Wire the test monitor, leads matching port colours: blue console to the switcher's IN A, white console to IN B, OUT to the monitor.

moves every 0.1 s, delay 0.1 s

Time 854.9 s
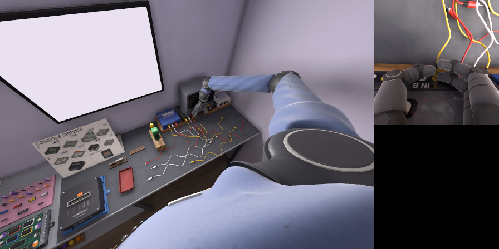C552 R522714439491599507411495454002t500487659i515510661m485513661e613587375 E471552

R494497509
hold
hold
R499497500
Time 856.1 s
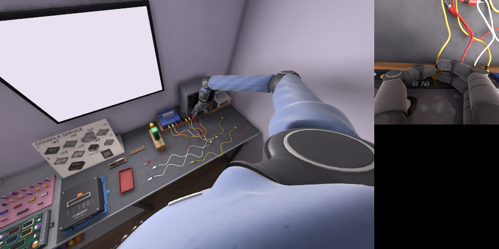C552 R522714439491599507411495454002t500487659i515510661m485512662e613587374 E471552

Rt500493499i500509499m500506498
Rt500492501i500510500m500507499
Rt500495501i500506501m500505501
hold
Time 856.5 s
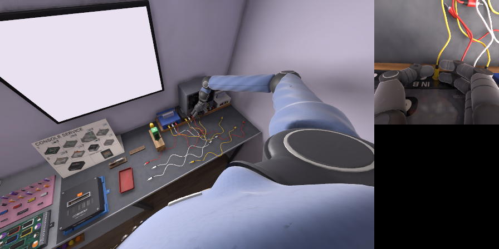C552 R522714439491599507411495454013t500481658i515517660m485517659e613587374 E471552

hold
R501492498
R503484495
R510478487500502500500
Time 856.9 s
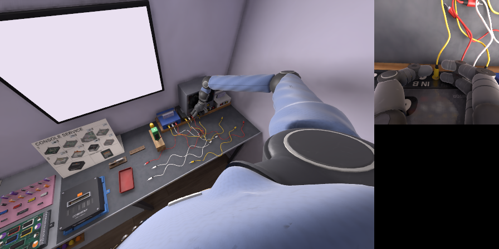C552 R522713439491599507411495454017t500479659i515519660m485519660e614586374 E471552

R519477478500505500500
R533482471500510499500
R545489471499516499500e536486478
R553497489499522499500e532487479
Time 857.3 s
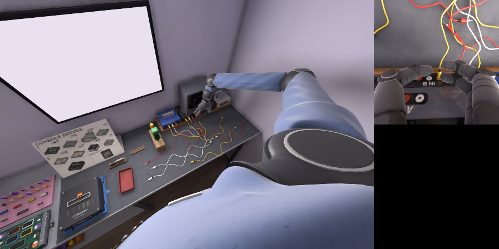C552 R531705431492599509408496461017t500479659i515519660m485519660e625581368 E471552

R559504509500526499500e523493483
R558508522500528498500e515497488
R558510527500529498500e510498492
R556512528500528498500
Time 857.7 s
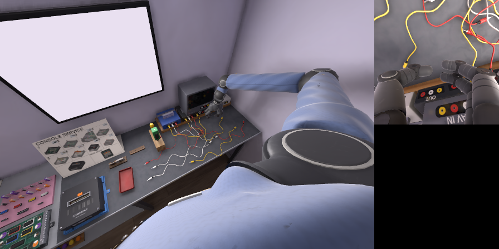C552 R555706433497599510400497498017t500479659i515519660m485519660e635577361 E471552

R551516524500526498500
R538525517501521498500
R522532509501514499500
R508530503501508499500
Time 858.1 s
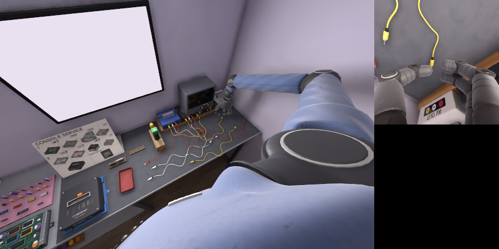C552 R577715443503600509406499535017t500479659i515519660m485519660e636578359 E471552

R501522500501504499500
R498511498
hold
hold
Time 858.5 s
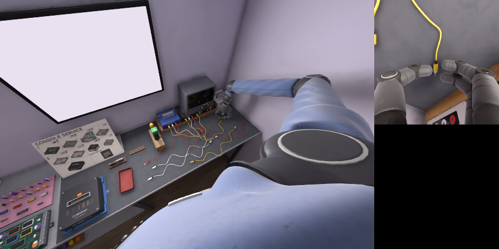C552 R579725444504600509410500543017t500479659i515519660m485519660e633583360 E471552

hold
R500498499
R500500499
R500503499
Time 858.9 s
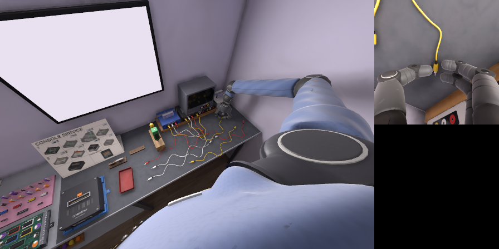C552 R579725444504599509410500543017t500479659i515519660m485519660e633583360 E471552

R500505498
R500507498
R500507498
R500506498
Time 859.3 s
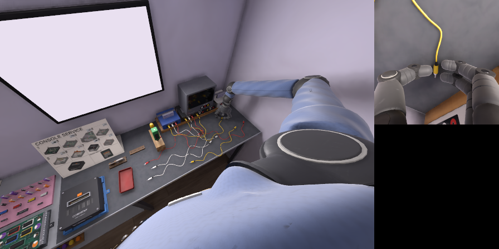C552 R579728444504599509410500543017t500479659i515519660m485519660e633585360 E471552

R499504498
R499503499
hold
hold
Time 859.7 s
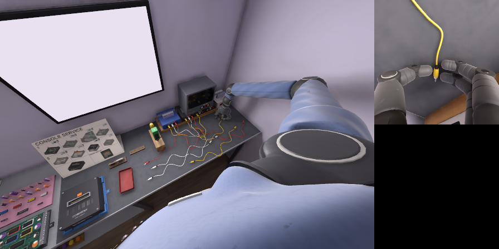C552 R579731444504599509409500543017t500479659i515519660m485519660e632586361 E471552

R500499499
Ri500500501
hold
R500498499t500506500i500496501m500495500
R500497499t500505500
R500496498500499500500t500505500i500495500m500495500
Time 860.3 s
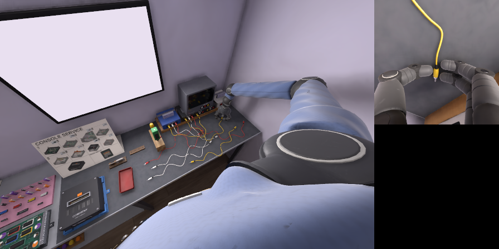C552 R580731444504599509410500543012t500482659i515517660m485517660e632586361 E471552

R499496498500498500500t500503500i500495500m500495500
R499497499500498500500t500503500i500495500m500495500
R499498499500498500500t500503500i500495500m500495500
Rt500499500i500495500m500500499
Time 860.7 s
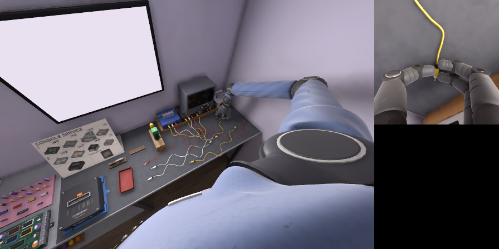C552 R579730444504599509408500540004t500486659i515511660m485512661e632586361 E471552

Rt500505496i500496497m500494496
Rt500512492i500492494m500490493
Rt500517488i500488491m500485491
Rt500517489i500488492
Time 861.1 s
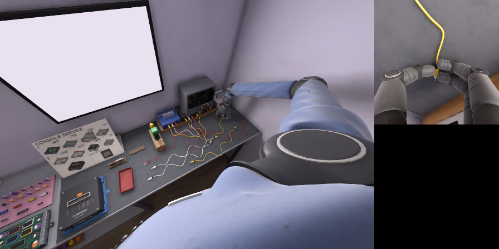C552 R579730444504599509408500540003t500486658i515509660m485512660e632586361 E471552

R500496499t500518489i500487492m500484491
R500491499500499500500e499496502
R500483500500498500500
R501474501500497500500
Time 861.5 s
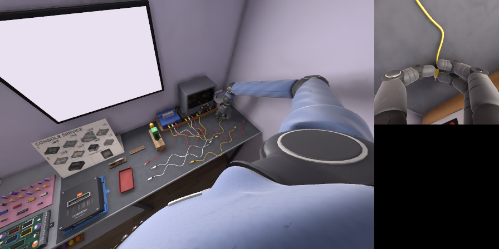C552 R580728444504599509408500539002t500486659i515510660m485512661e632585361 E471552

R507468504500493500500
R515464509500485500500
R520468513499478500500
R525478516499474500500
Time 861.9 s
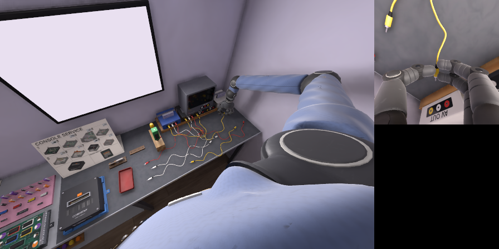C552 R584715448502599510403500523002t500486659i515510660m485512661e637578359 E471552

R527486518499472500500
R528488518499472500500
R527491521499472500500e491497509
R524495526500473499500t500518488i500485491m500483490
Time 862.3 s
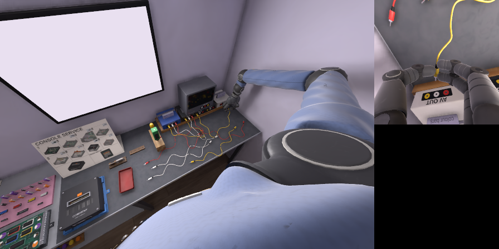C552 R596709455498600508402500481002t500486659i515510660m485512661e639574358 E471552

R518501530500477499500
R509508531500485499500
R501510528500493499500
R498509521501497499500
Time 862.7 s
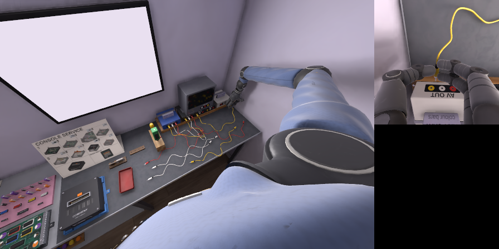C552 R602712469496600507411499454002t500486659i515510661m485512661e630576365 E471552

R498505511
R499501503
hold
hold
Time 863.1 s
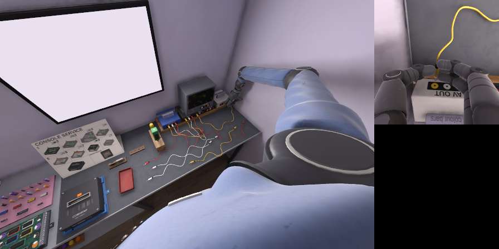C552 R602714474496600507412500452002t500486659i515510661m485512661e624579369 E471552

hold
hold
hold
R499498498
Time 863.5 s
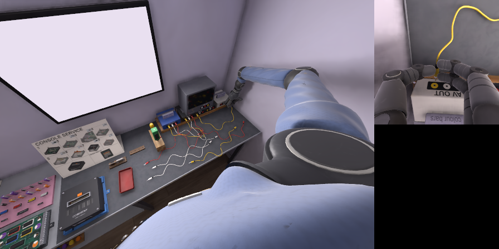C552 R602714474496600507412500452002t500486659i515510661m485512661e623579369 E471552

hold
hold
R498497501500500501500
R497497503
R497497505
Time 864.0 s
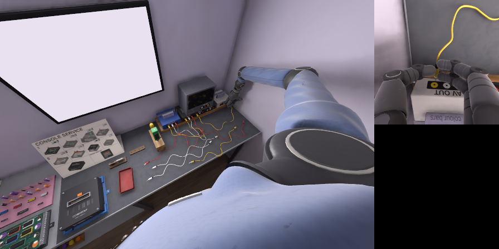C552 R601714475496600507412500452002t500486659i515510661m485512661e623580369 E471552

R497497505
R497498504
R498499503501500500500
R497499502
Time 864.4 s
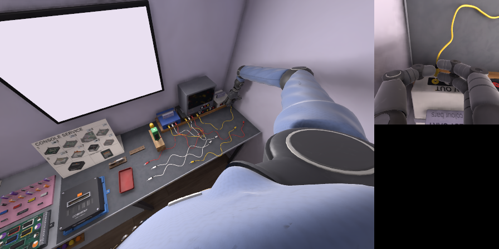C552 R601714477496600507412500452002t500486659i515510661m485512661e620580371 E471552

R497498502
R496497504
R494497507
R493497508
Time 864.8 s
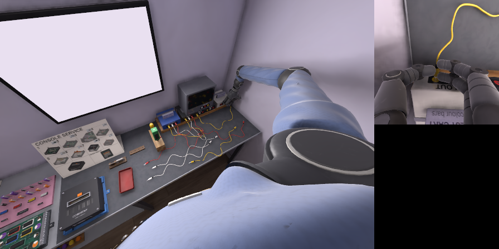C552 R600714479495600508412500452002t500487659i515510661m485512661e618581372 E471552

R494496508
R494496507
R495497505
hold
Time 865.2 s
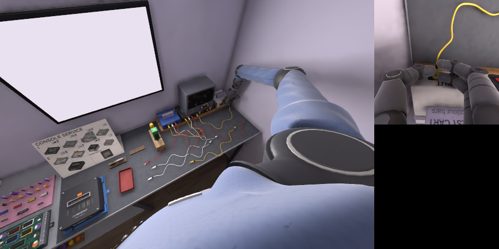C552 R599714481496600507412500452002t500487659i515510661m485513661e615582375 E471552

hold
R499497499
R500496495
R501496494
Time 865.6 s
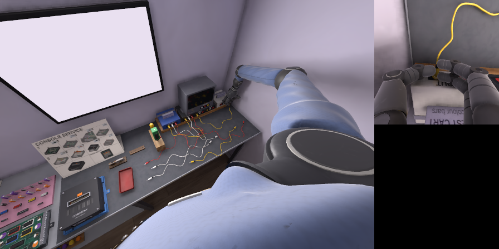C552 R599714481495600508412500452002t500487659i515510661m485513661e615582374 E471552

hold
hold
R499497497t500516489i500487491m500484491
R499497497501500501500t500508494i500496495m500493495
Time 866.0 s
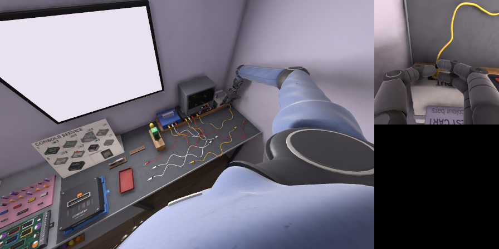C552 R599714480495600508412500452002t500487659i515510661m485512661e617581372 E471552

R499497497500500501500t500497498i500505498m500503498
R500497497499500500500t500493499i500509499m500506498
Rt500492500i500510500m500507499
Rt500495501i500506501
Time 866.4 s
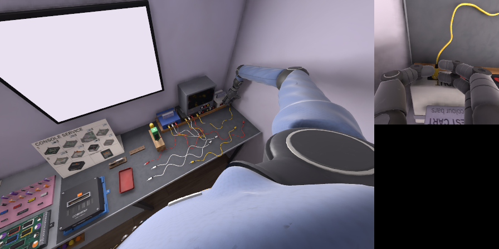C552 R599714480495600508412499452010t500483658i515515659m485515659e617581373 E471552

hold
Rm500500501
Rt500501500
Rm500499500
R500497497
R501497497
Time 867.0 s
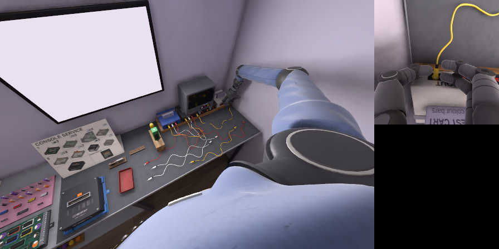C552 R599714480495600508412499452017t500480659i515519660m485519661e617581373 E471552

R501497497
hold
hold
hold
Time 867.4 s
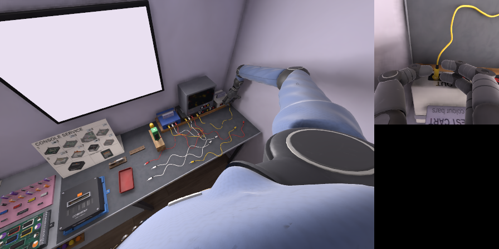C552 R599713480495600508412499452016t500480659i515519660m485518660e617581373 E471552

R500491497
R501484493
R503478482500497500500
R504476470500492500500
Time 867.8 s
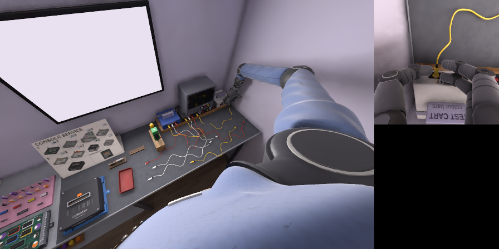C552 R600710478495600508412499452016t500480659i515519660m485518660e620579371 E471552

R502480455500488500500e537481476
R494487444500485500500
R479493442499484501500
R463497446499485501500
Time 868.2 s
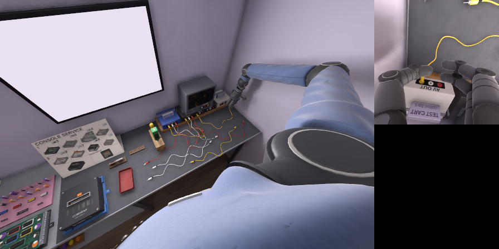C552 R599702458495600508423501436016t500480659i515519660m485518660e637570360 E471552

R452501451499487501500
R447501455499488501500
R446501457499489501500e496502504
R446502457499490501500
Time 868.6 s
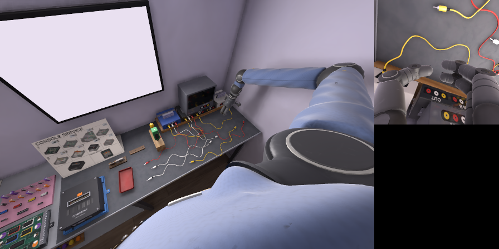C552 R578703438493600507436501423016t500480659i515519660m485518660e644568354 E471552

R447501457499490501500
R446501456499489500500
R446501457499489500500
R446502457499489501500e484509513
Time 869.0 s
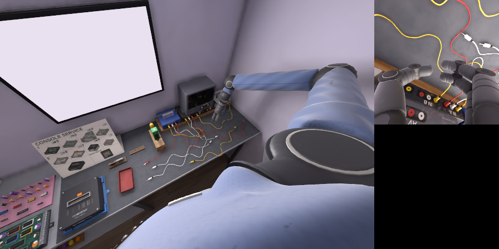C552 R555704420492600505449500414016t500480659i515519660m485518660e641570356 E471552

R447502458500490501500e482509514
R447501458500490501500e481512514
R447501457499489500500e476514517
R447501457499489500500e473516518
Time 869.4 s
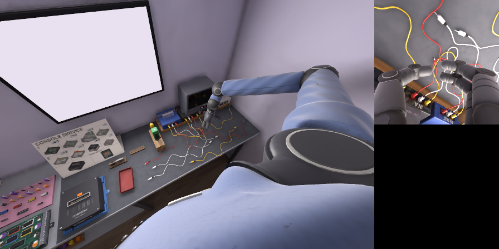C552 R532705402491599504463500407016t500480659i515519660m485518660e634574362 E471552

R446501457500490500500e468516520
R448502457500490500500
R448501458500489501500
R448501458499489500500
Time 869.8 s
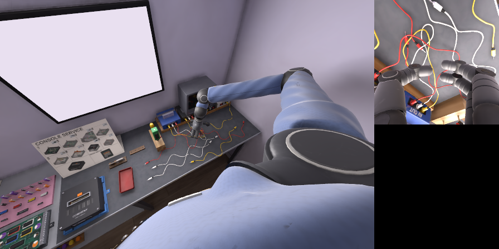C552 R509706384490600503478501402016t500480659i515519660m485518660e620581371 E471552

R448501459499490500500e454518520
R446501458500490500500e449517520
R447501458500490500500e448518517
R446501456500490500500e445520515
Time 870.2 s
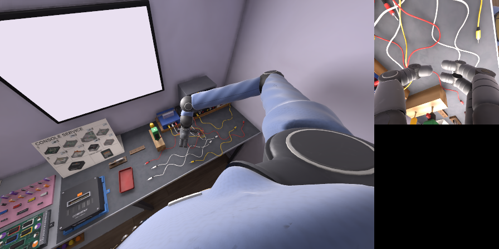C552 R486707366490600501494500400016t500480659i515519660m485518660e600590381 E471552

R448501457500490500500e443519512
R448501458500489500500e440518510
R448501459500489500500e438516507
R449502459500490500500e433503509
